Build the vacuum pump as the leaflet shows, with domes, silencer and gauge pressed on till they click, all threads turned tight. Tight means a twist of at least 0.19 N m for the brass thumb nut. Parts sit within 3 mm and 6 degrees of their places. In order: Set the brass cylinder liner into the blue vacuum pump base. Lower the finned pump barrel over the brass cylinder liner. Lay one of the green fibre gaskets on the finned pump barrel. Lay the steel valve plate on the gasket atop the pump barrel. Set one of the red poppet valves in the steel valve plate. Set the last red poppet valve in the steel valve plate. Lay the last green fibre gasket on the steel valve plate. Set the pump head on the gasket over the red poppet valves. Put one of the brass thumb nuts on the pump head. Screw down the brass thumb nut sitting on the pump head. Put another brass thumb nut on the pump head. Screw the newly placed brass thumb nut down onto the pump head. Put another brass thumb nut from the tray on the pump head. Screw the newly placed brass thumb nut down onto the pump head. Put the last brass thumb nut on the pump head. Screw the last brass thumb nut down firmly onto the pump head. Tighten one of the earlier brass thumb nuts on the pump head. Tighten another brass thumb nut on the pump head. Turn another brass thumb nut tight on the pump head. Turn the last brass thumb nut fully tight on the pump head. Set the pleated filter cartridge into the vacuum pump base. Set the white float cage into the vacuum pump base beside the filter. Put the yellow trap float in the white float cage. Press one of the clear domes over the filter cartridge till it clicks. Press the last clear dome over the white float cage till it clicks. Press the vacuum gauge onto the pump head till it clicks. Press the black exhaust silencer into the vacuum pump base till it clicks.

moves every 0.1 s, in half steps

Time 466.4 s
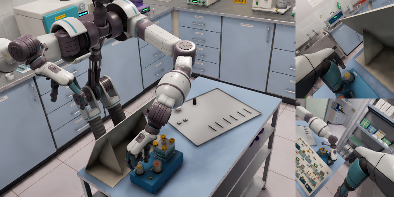C532 R407651497501600500593500463119t521486652i530630654m506630655e283632548 L467737495499600500580501560031t520477653i524406655m509445584e531662611

L500466500t501499500i498502500m500501506e506478500
L500484500m500501506e504490500
hold
hold
Lt500499501
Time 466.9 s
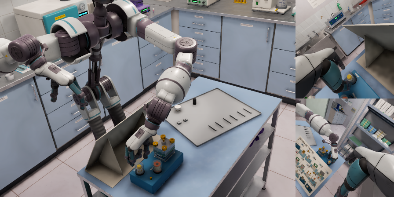C532 R407651497500600500593500463119t521486652i530630654m506630655e283632548 L467731495499600500580500560030t521477653i522407655m509446593e532659611

Li500501500
Lt500496500i500505500
Lt500495500
L500500500t500495500i500505500
Lt500496500i500505500
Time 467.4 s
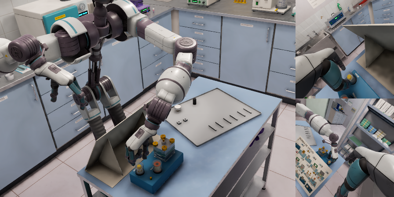C532 R407651497500600500593500463119t521486652i530630654m506630655e283632548 L467731495499600500580500560022t521472653i522413655m509446593e532659611

Lt500496500i500505500
Lt500496500i501505500
Lt500496500i501505500
Lt500495500i501505500
Lt500495500i500505500
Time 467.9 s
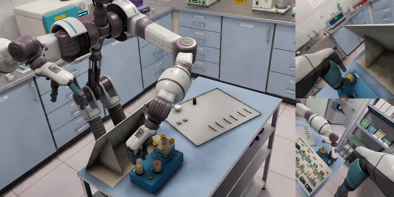C532 R407651497500600500593500463119t521486652i530630654m506630655e283632548 L467731495499600500580500560012t521466653i524420655m509445593e532659611

Lt500495500i500505500
Lt500495500i500505500
Lt500495500i501505500
Lt500495500i501505500
Lt500495500i501505500
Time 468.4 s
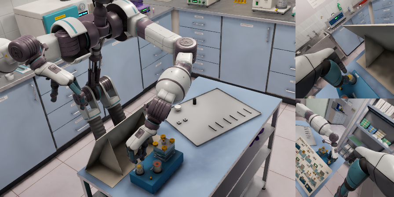C532 R407651497500600500593500463119t521486652i530630654m506630655e283632548 L467731495499600500580500560001t522458653i524428655m509445593e532659611

Lt500495500i501505500
Lt499495500i500505500
Lt499495500i500505500
L500502500t500495500i500504500
L498510500t500498499i500502499
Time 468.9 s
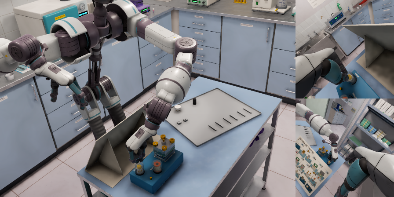C532 R407651497500600500593500463119t521486652i530630654m506630655e283632548 L467731495499600500580500560000t521452654i525434656m509445593e532659611

L498520498498502500500t501493498i501508498m500500499
L498524498t501488496i502512496m500501496
L500522500t501492499i501504499
L500522500t500494499i500502499m500500496
L498532500t501492498i501505498m500500496
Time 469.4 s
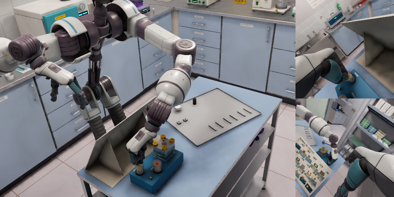C532 R407650498500600500593500463119t521486652i530630654m506630655e283632547 L466734495499600499581501559000t521451654i525436655m509446588e531661611

L498540500t500496499i500502500m500499498
L500544498t501498499i500498501m500500502
L502546498502500500500m500500504
Lt502490496i502508497
Lt504474490i505523490m500500497
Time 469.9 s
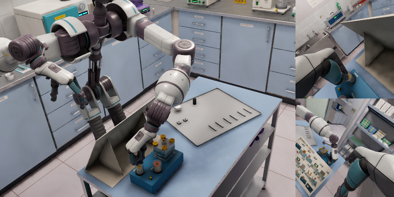C532 R407651498500600500593500463119t521486652i530630654m506630655e283632548 L466735495500600500580500559000t520452653i525435655m509446590e530662610

hold
L500542500i504521491
L500526498t503484494i503512495m500500501e502506504
L500506498t502503499i500494500m500500504e506494504
L500490498t501515500i497480500m499500506e506488504
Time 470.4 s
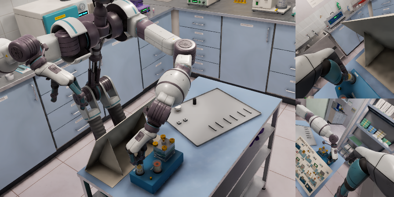C532 R407651497500600500593500463119t521486652i530630654m506630655e283633548 L466735495500600500580500559000t521452652i526435654m509446589e530661610

L498476502t501517501
L500474502i497485501m500500503
L500488504
hold
hold
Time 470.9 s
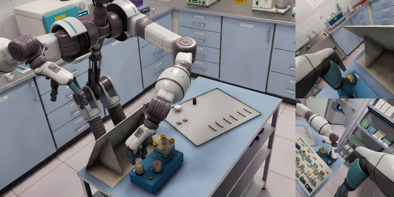C532 R407650497501600500593499463119t521486652i530630654m506630655e283632548 L466731495500600500581500559015t522467654i523417655m509446593e531658611

hold
hold
L500502500
L500504500
hold
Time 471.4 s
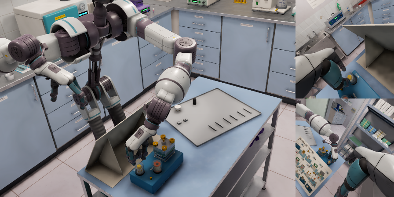C532 R407650497501600500593500463119t521486652i530630654m506630655e283632548 L466731495500600500581500559016t522468654i523417655m509446593e531659611

hold
hold
hold
L513492519t500502500i500498500
L529482540t500505500i500495500
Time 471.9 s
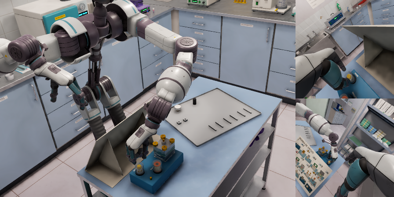C532 R407651497501600500593500463119t521486652i530630654m506630655e283632548 L468730497500600500580500559017t522468654i523416655m509446593e533658612

L548472559500498500500t500508500i499492500e560476558
L559468574t500509500i499491500e567472571
L564464583500498500500i499493499e571474581
L564466587e566478587
L562474586502498502500e560480588
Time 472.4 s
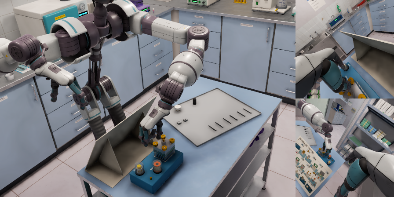C532 R407651497501600500593499463119t521486652i530630654m506630655e283632548 L484721518500600499579500561032t522478654i522405654m509446593e550652632

L564478587t500501500e556482592
L564488591502498500500e550490594
L564494595502498500500e545494597
L562498594502498500500e539496599
L560506594e535500601
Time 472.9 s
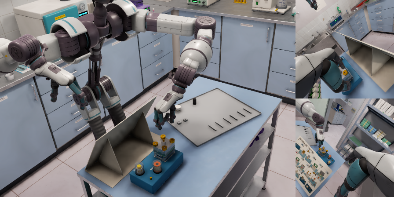C532 R407651497501600500593499463119t521486652i530630654m506630655e283632548 L501718543500600498578501563032t521478654i522405654m509446593e563648658

L558508596502498502500e529502602
L555512598504496502500e525502606
L553510598e519500606
L551514598502498500500e513502605
L547516599502498500500e507504607
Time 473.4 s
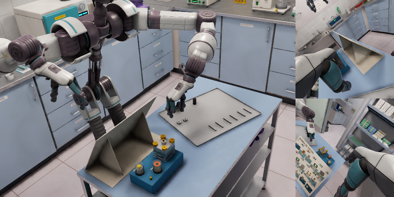C532 R407651497501600500593499463119t521486652i530630654m506630655e283632548 L515721569500600499576501565032t521478654i522405654m509446593e570649687

L543522601502496500500e503504608
L537528599e497508604
L533536601502498500500e493508602
L527538598502496500500e487506601
L521546600e483506599
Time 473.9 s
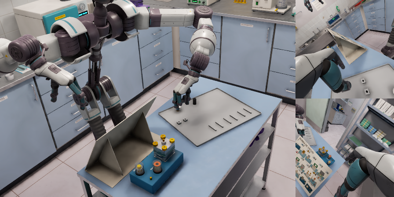C532 R407651497501600500593499463119t521486652i530630654m506630655e283632548 L524730596500600499574501567032t521478654i522405654m509446593e568650717

L513548599502496500500
L505550599
L497550596500496500500
L489554596500496500500
L482556589502496500500
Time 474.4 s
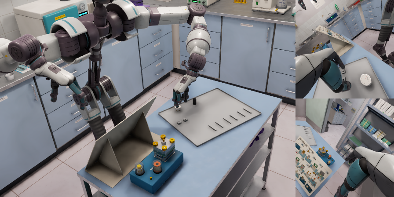C532 R407651497501600500593500463119t521486652i530630654m506630655e283632548 L524744623500600499572500570032t521478654i522405654m509446593e561653742

L478552581502496500500e472498562
L480542561
L485528541
L491516521
hold
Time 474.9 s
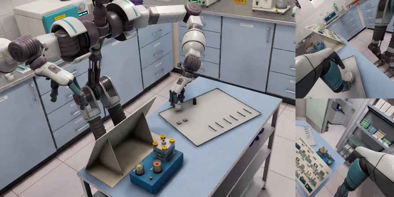C532 R407651497501600500593500463119t521486652i530630654m506630655e283632548 L520752635500600500571500571032t521478654i522405654m509446593e555653753

hold
hold
hold
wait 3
L500498500
hold
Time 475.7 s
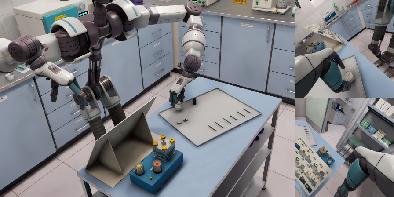C532 R407651497500600500593500463119t521486652i530630654m506630655e283632548 L520752635500600500571500571032t521478654i522405654m509446593e555653753

hold
hold
L500514500500498500500
L500526500
L500526500
L500522500
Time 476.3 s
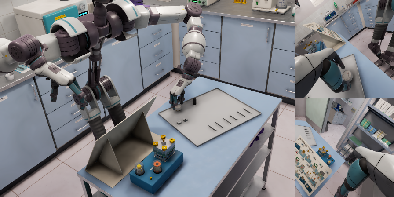C532 R407651497500600500593500463119t521486652i530630654m506630655e283632548 L520756635500600500570500571032t521478654i522405654m509446593e555654752

L500520500
L500516500
L498508500
L498504500
hold
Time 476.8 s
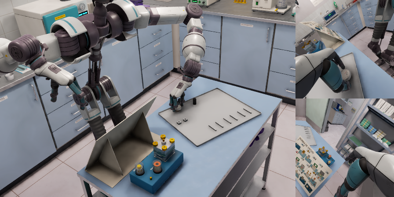C532 R407651497500600500593500463119t521486652i530630654m506630655e283632548 L520759635500600500570500571032t521478654i522405654m509446593e556656751

hold
Lt500497500i500501501
Lt500494500i500504501
L502500500498498500500i500505500
Lt500495500i501507500
L500500500500500500500t500496500i501507500
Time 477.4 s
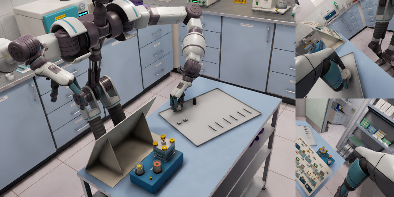C532 R407651497500600500593500463119t521486652i530630654m506630655e283632548 L520759635500600499569500572024t522473654i522410655m509446593e555656752

Lt500496500i501506500
Lt500500499i500502500
Lt500494498i501507498m500500499
Lt501487497i502513497m500500496
Lt501482496i502517496
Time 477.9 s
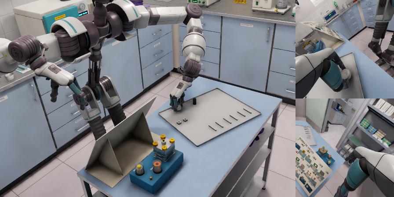C532 R407651497500600500593500463119t521486652i530630654m506630655e283632548 L520759635500600500570500572021t522471653i523414655m509446592e556656752

Lm500500496
Lm500500496
L500496500m500500496
L500476498m500500496
L501452488500498500500
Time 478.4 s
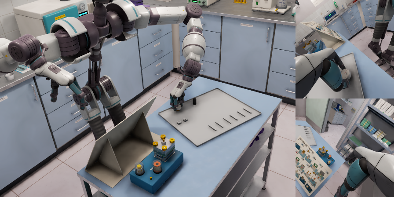C532 R407651497500600500593500463119t521486652i530630654m506630655e283632548 L520757635500600500570500572020t521470653i522415655m509446585e555655752

L501442458500496500500m500500496e513486479
L503444428500494500500e528490448
L504452406500492502500m500500496e533498426
L505458396500490500500e534502416
L501462394500490500500m500499498e532502410
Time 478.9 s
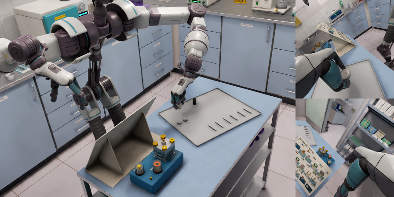C532 R407651497500600500593500463119t521486652i530630654m506630655e283632548 L521744618499600500566501576020t521470653i522415655m509446580e562653738

L497464396500490500500e528502410
L495464397498490500500e524498409
L491464397498490500500
L487464397500490500500
L485464395498490500500
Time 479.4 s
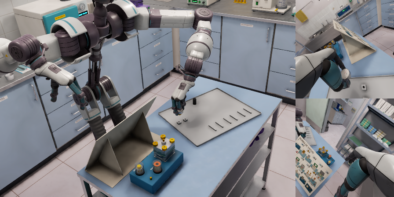C532 R407651497500600500593500463119t521486652i530630654m506630655e283632547 L519734587499600500557500582020t521470653i522415655m509445579e569653712

L479466396498490500500e509490404
L477464398498488498500e505486402
L475464400498488498500e499486402
L471468400498490500500e495490403
L467468399498490500500e491490401
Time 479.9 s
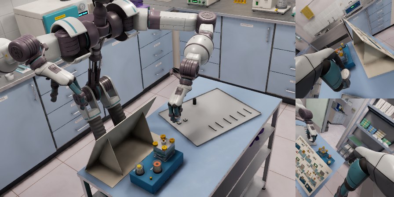C532 R407651497500600500593500463119t521486652i530630654m506630655e283632547 L513724559499600500549500587020t521470653i522415655m509445579e569650685

L463474401498490500500e485492401
L461476401498490500500e481494400
L459478401498490500500e475492402
L454486407498490500500e471498404
L456488413498490498500e468496412
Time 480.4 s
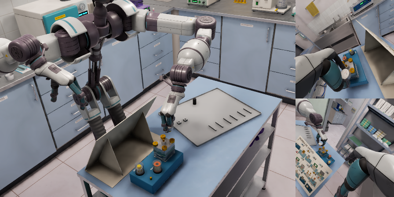C532 R407651497500600500593500463119t521486652i530630654m506630655e283632547 L503719535499600500541500591020t521470653i522415655m509445579e563648658

L464498433498492498500e473502432
L477500454e481502457
L491504479498498500500
L498506496
L502504502
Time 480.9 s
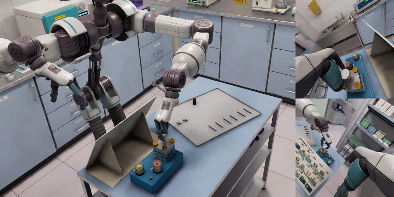C532 R407651497500600500593500463119t521486652i530630654m506630655e283632548 L496718521499600500537501593020t521470653i522414655m509445579e559648646

L500504502
hold
Lt502484497m500499500
hold
hold
